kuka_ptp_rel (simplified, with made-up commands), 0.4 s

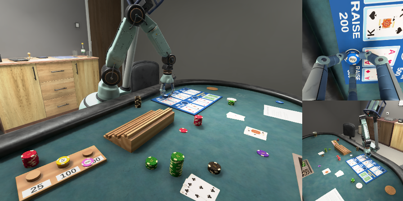R joints -55 8 126 -16 40 104, 210 298 787, 0 -1 -100, 79 -61 0, 34, tips 0 -25 147, 22 13 147, -22 13 147. Torso joints 94. Base. Camera 776 -656 1148, -55 76 -35, 80 60 5

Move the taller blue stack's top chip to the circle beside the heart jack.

PTP_REL {A1 -0.14, A2 -0.73, A3 -0.75, A4 0.46, A5 1.44, A6 -0.48}
GRIP(18.6)
SET_thumb({thumb_x 0.0, thumb_y 2.7, thumb_z -1.6})
SET_index({index_x -4.3, index_y -1.2, index_z -1.6})
SET_middle({middle_x 3.4, middle_y -2.2, middle_z -1.7})
